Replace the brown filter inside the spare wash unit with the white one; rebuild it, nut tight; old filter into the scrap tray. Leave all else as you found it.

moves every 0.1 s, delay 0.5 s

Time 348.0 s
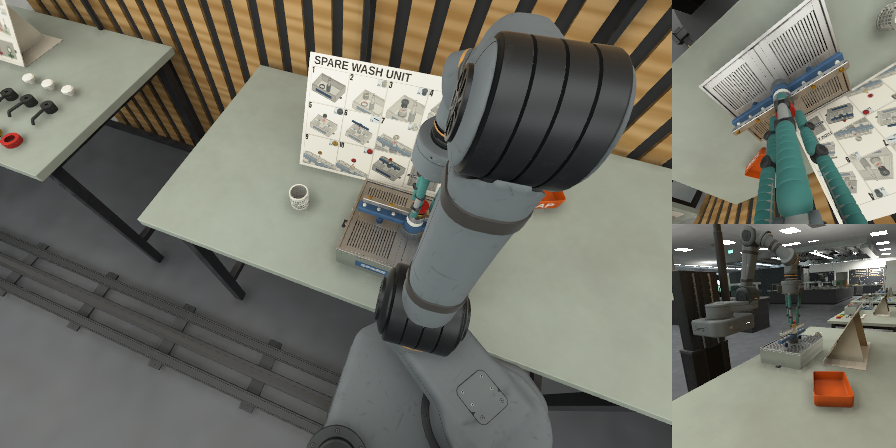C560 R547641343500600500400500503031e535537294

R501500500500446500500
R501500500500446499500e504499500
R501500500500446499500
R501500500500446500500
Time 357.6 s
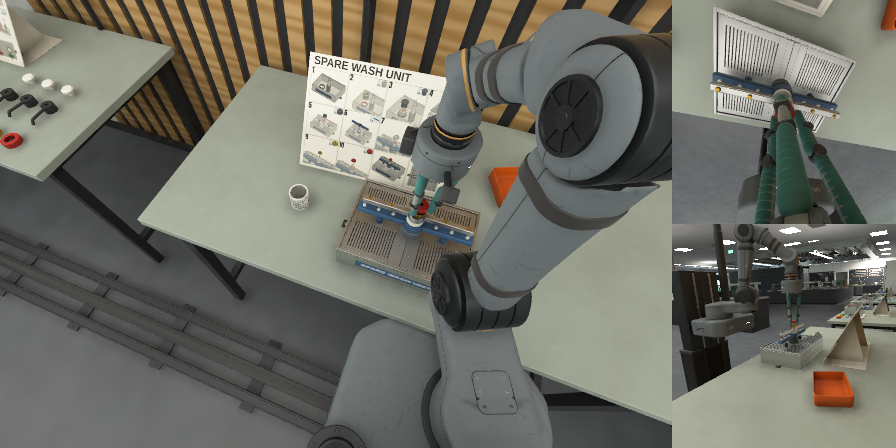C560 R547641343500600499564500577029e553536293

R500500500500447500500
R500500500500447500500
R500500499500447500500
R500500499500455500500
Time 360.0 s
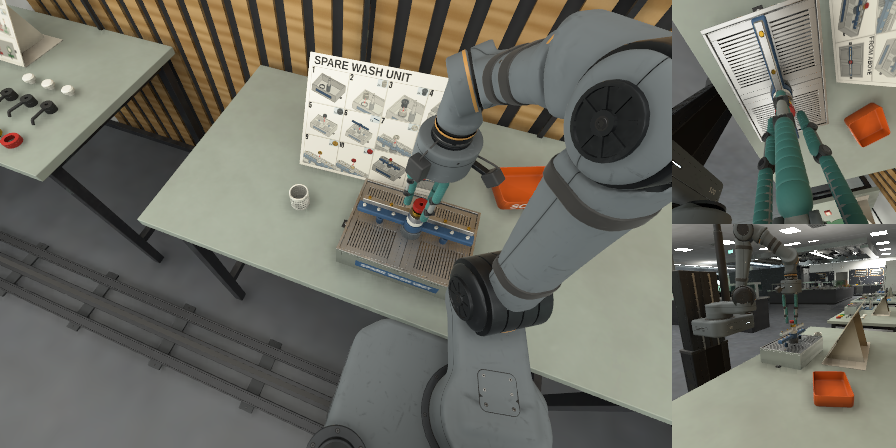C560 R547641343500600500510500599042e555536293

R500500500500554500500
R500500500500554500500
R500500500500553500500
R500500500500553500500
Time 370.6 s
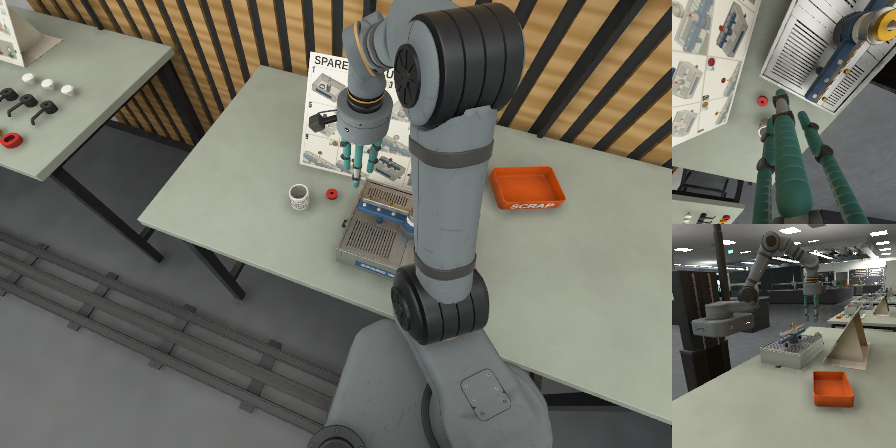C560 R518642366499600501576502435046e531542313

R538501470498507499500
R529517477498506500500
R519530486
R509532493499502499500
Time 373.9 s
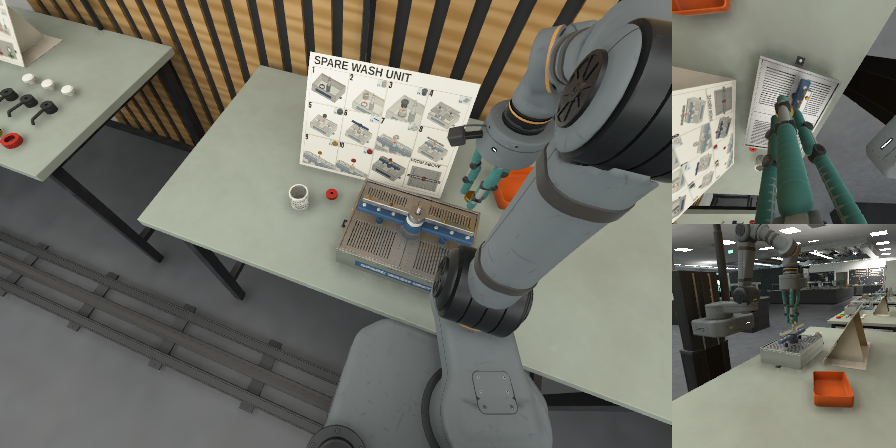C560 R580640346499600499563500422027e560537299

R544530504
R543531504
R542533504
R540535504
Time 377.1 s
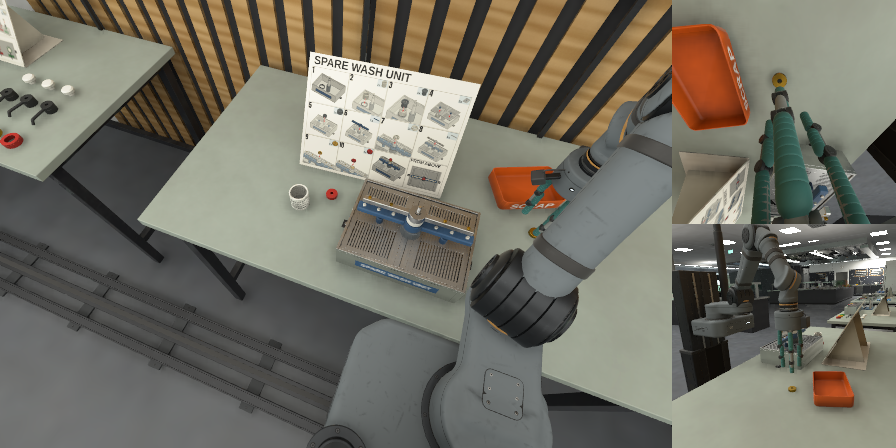C560 R618662349501600501563500423054e592549316

R452478496
R451480496
R450482496
R449484496
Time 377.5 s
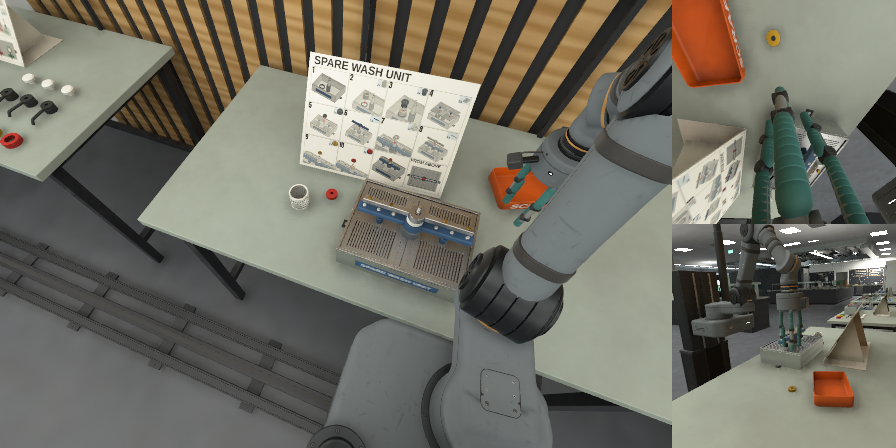C560 R601651348501600501563500423054e575541308

R449486496
R448491496
R447497496
R453507497
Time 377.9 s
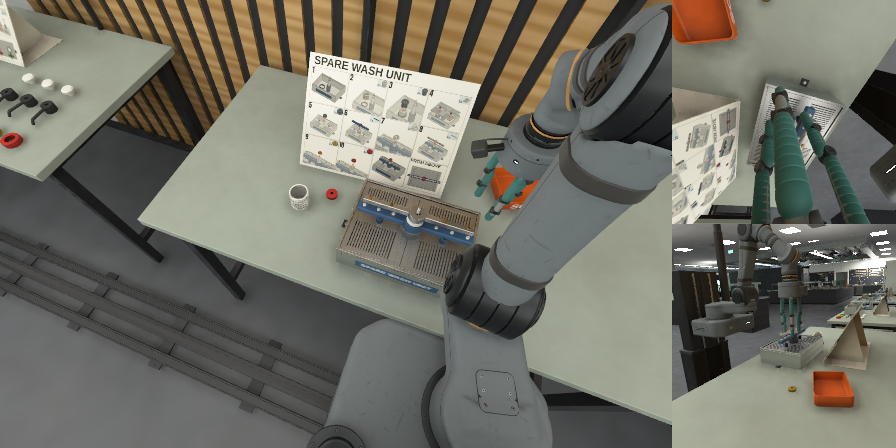C560 R577641346501600500563500423054e560537299

R464520498500501501500
R478527499
R491527499
R499519500
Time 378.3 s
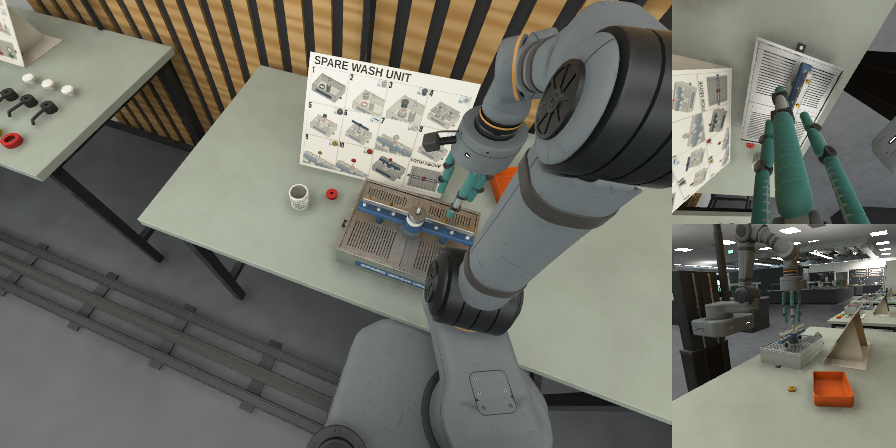C560 R557638344501600500563499423054e548536293

R501508500
hold
hold
hold
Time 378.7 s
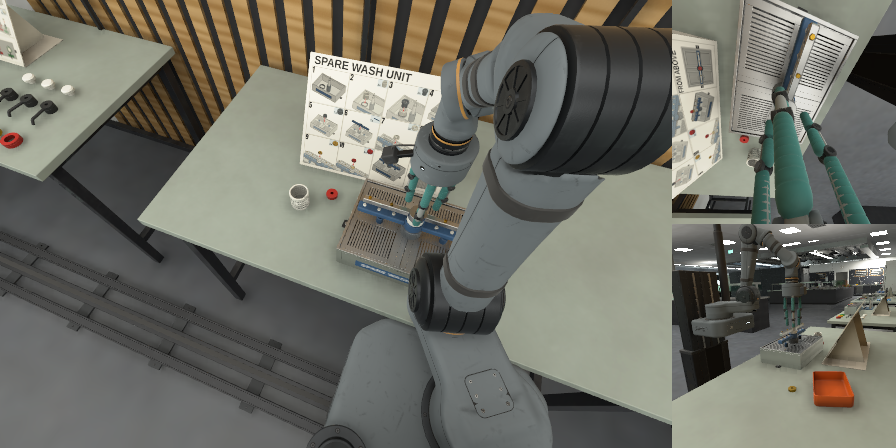C560 R547648343501600500563499422054e543537298

R500501500500499500460
R500501500500499500460
R500500500500500500460
R500499500500500500460
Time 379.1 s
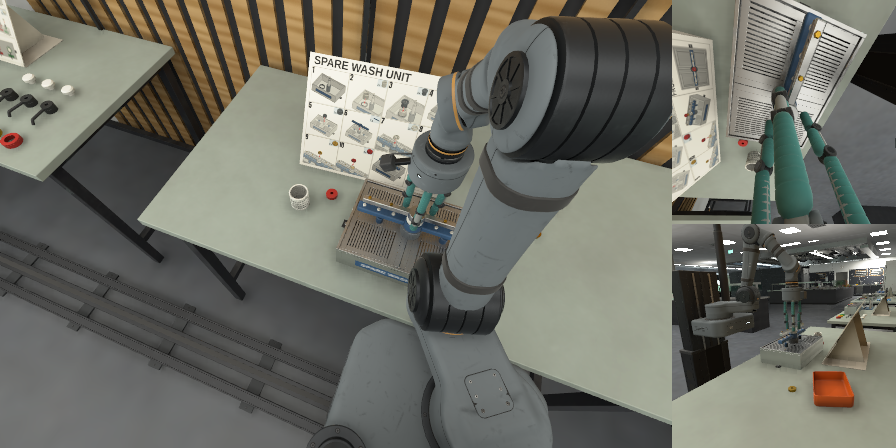C560 R547650343500600500563500422054e543537299

R500500500500500500460
hold
hold
hold
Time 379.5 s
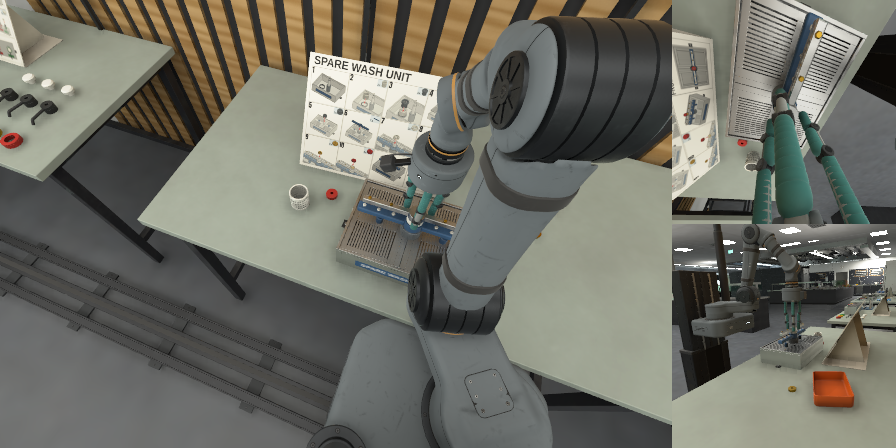C560 R547650343500600500563500422040e544537299

R500493501
R500481501
R500470500
R500463500
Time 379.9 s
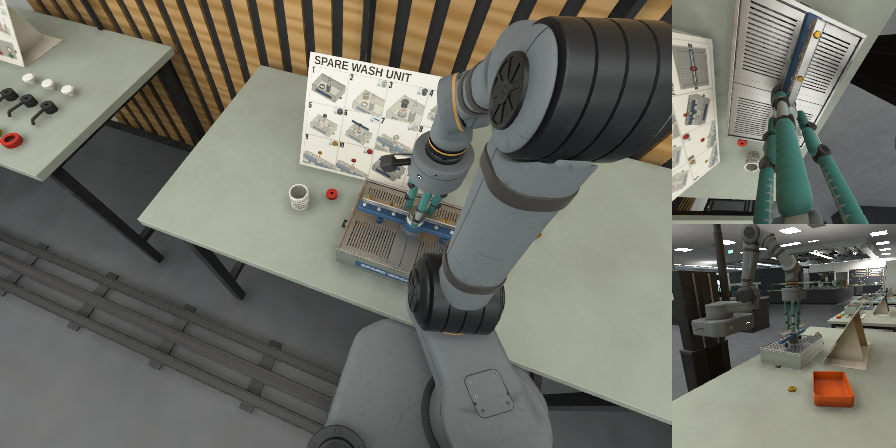C560 R547650343500600500563500422038e543537299

R492465500
R478474500e489499490
R464486500e483500496
R453497500
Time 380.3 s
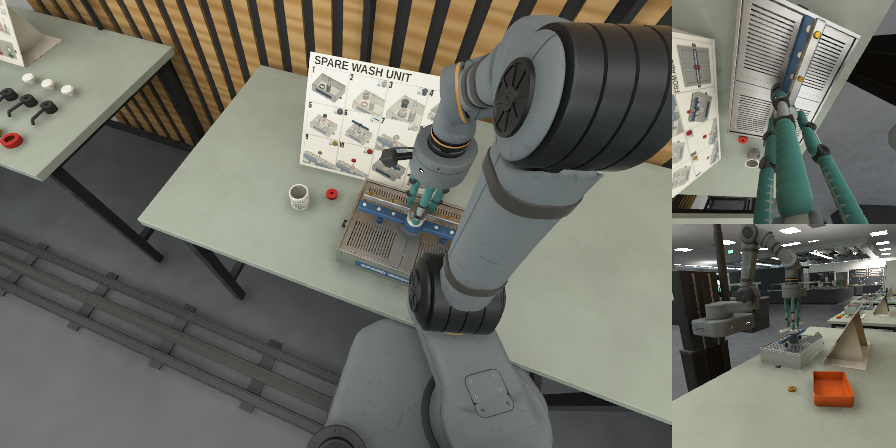C560 R547643343500600500563500422038e544536294

R449505500
R450509501
R450512501
R450515500
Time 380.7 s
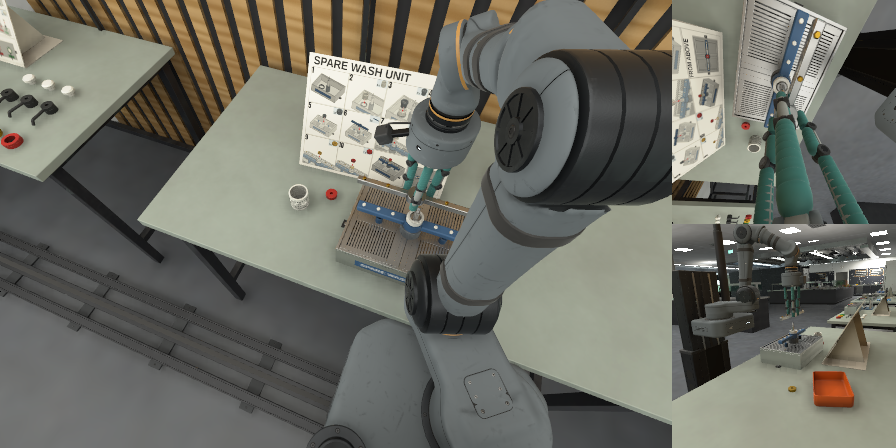C560 R536631343500600500563499422038e540536288

R451518499
R452520500
R453521501
R455523500
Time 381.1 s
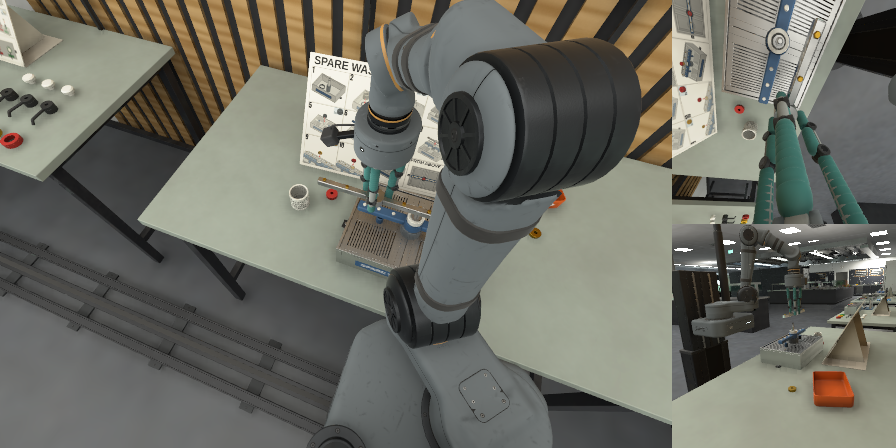C560 R516635344501600499563499422038e530537292

R456526500
R456529500501501502500
R459532501
R463534501
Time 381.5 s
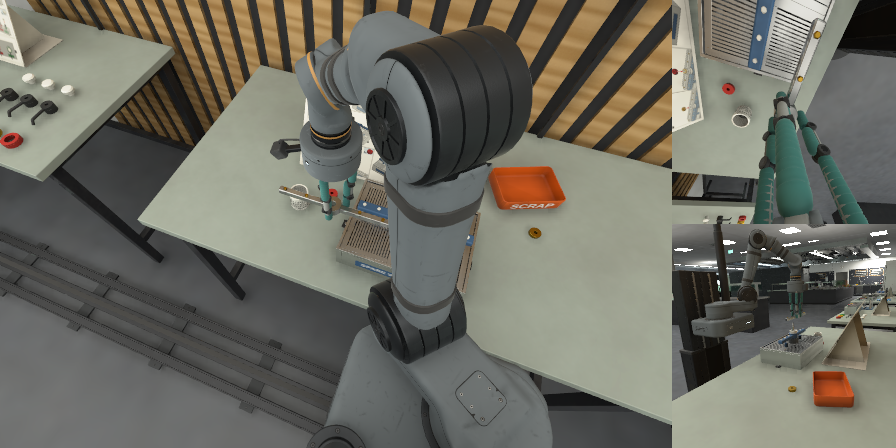C560 R496644343501600499563499422038e517540299

R467538501
R472542501
R480543501
R490539501
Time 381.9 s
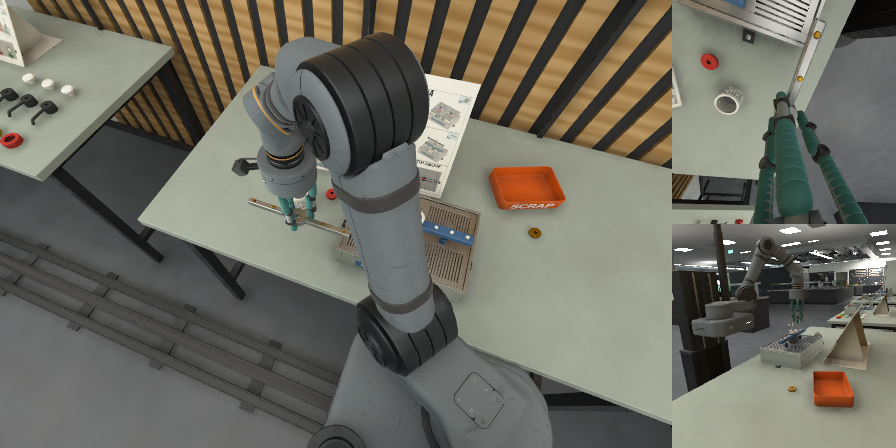C560 R477657343501600499562499422038e503546306

R497530501
R500519501
R501510501
hold
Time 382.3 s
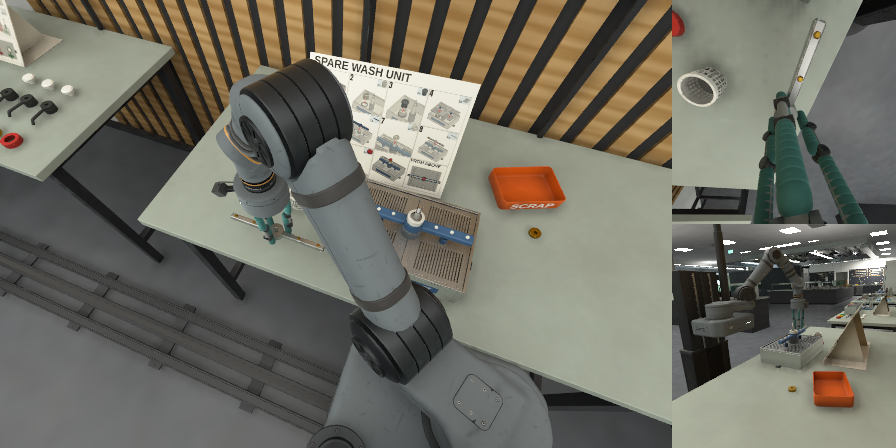C560 R465675343501600499562499422038e490557313

hold
hold
hold
R500500500500500500516
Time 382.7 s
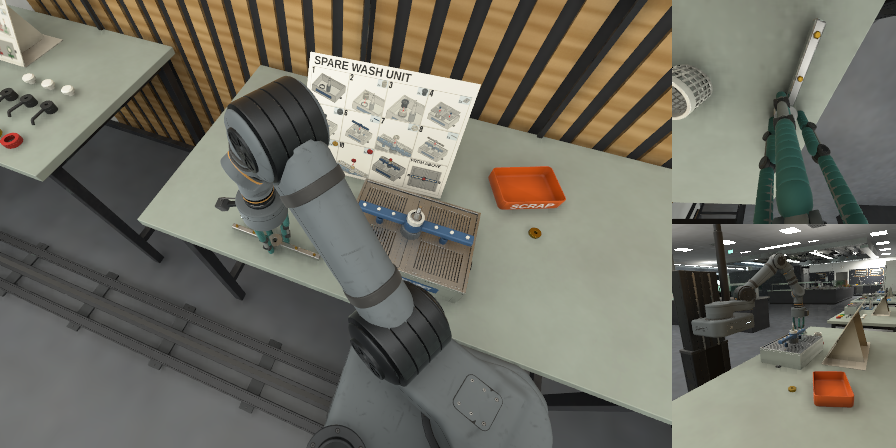C560 R463685343500600500562500422038e486563316

hold
hold
hold
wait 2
R501497500
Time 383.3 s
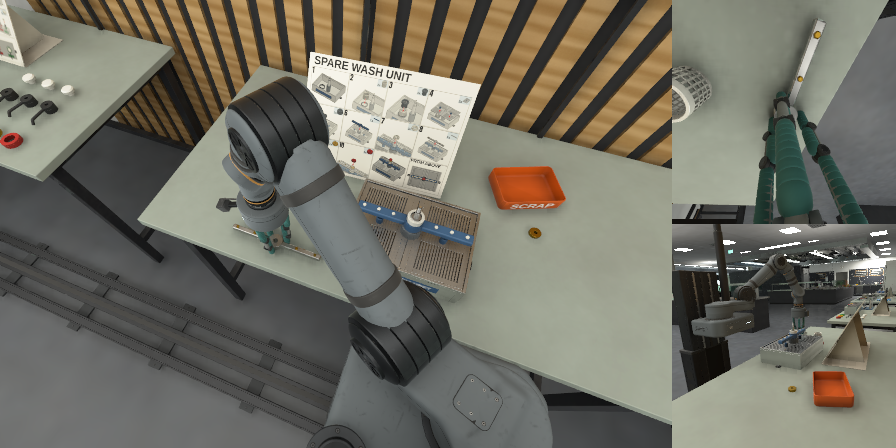C560 R464685343500600500562500422042e486563316

R502484500
R505470500
R516461500
R528458499
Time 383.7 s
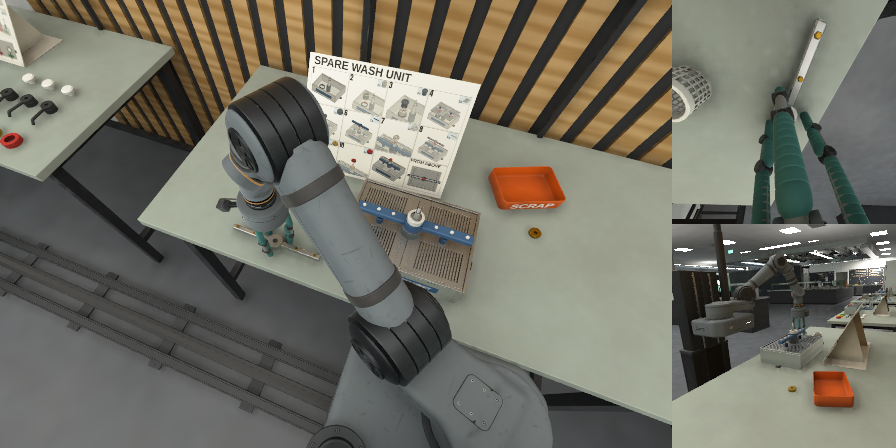C560 R464685343500600500562500422054e486563316

R536459500
R540460500
R542463500499500499500
R544465499
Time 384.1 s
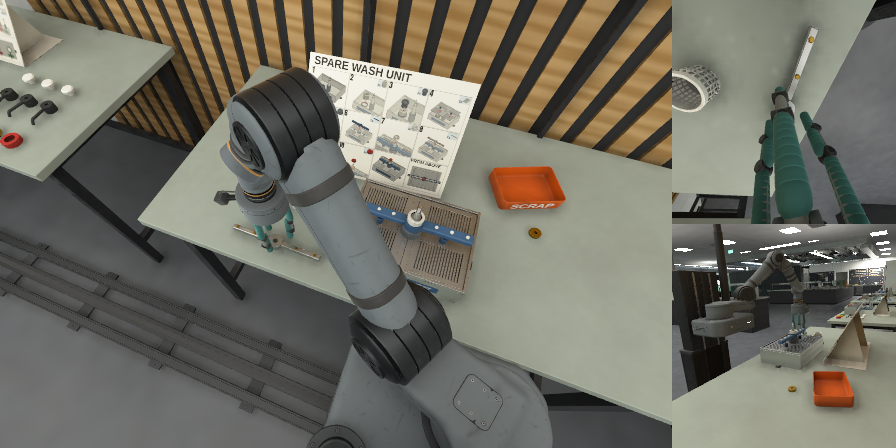C560 R467673343499600500562501422054e492555312

R545467499
R547468500
R548470500
R549472499
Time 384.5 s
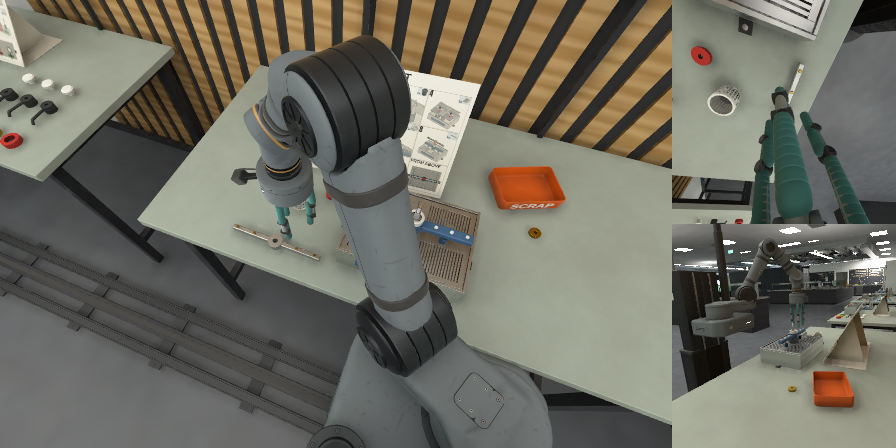C560 R483656343499600501563501422054e508544304

R550475499e524495484
R552479500
R554484500
R556491500499499499500
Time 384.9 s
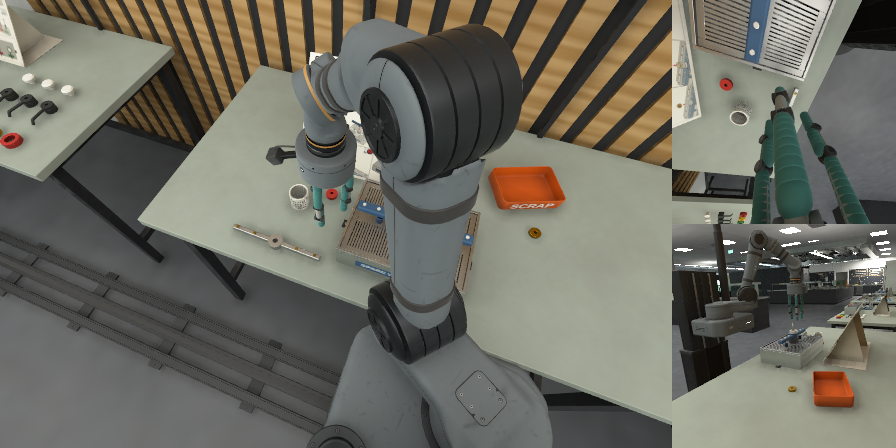C560 R503642343499600501563501422054e523538296

R554505500
R548520500
R534536500
R521545500
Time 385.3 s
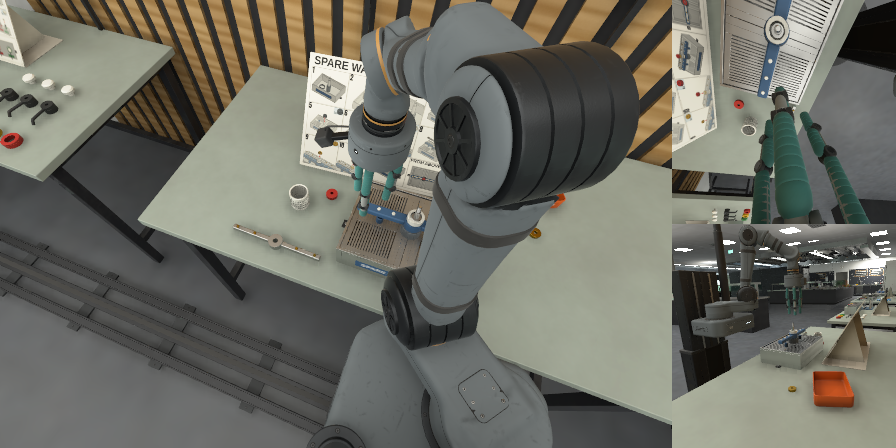C560 R524632343499600501563501422054e534536289

R509540500
R502529500
R500515500
hold
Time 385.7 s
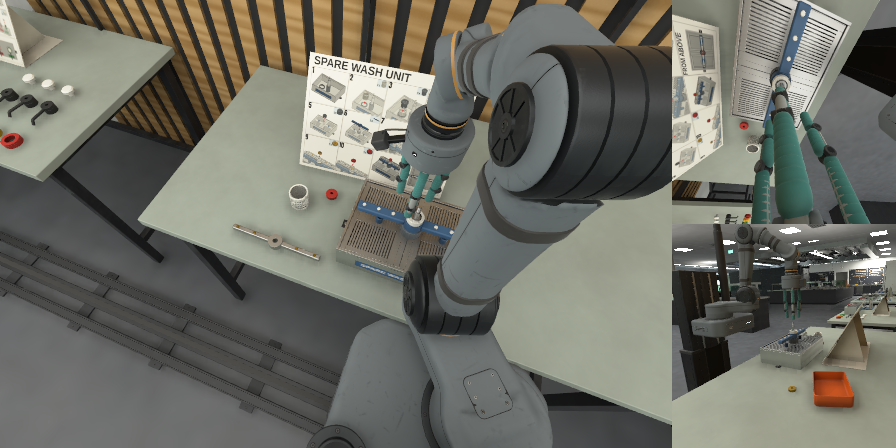C560 R544640343499600500563501423054e542536293

hold
R499500500500500499460
R499501500500500499460
R500500500500500500460
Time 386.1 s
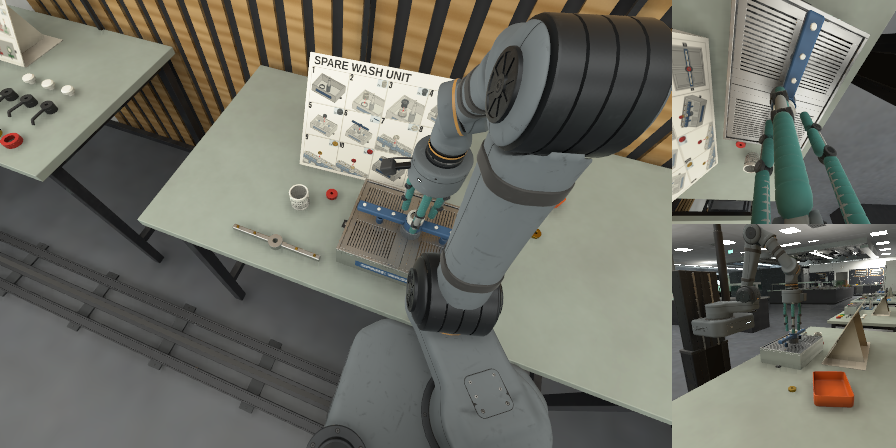C560 R547653343499600500563500423054e543538302

R501500500500500500460
R500500500500500500460
hold
hold
